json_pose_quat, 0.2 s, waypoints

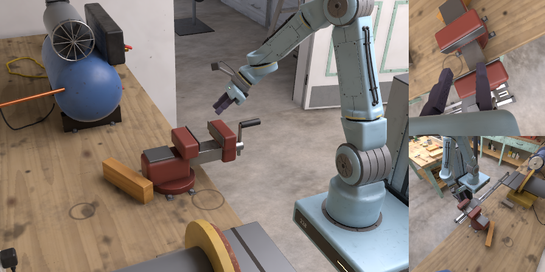R 306 -392 229, 71 -11 -70, -27 -95 -12, 36. Base. Camera 855 759 888, -34 -78 -52, -92 40 1
{"arm": {"position": [0.306, -0.392, 0.229], "rotation": [0.001, -0.908, 0.151, -0.390], "gripper": 0.036}, "base": [0.000, 0.000, 0.000]}

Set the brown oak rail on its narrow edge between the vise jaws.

{"arm": {"position": [0.356, -0.388, 0.230], "rotation": [-0.060, -0.908, 0.182, -0.371], "gripper": 0.048}}
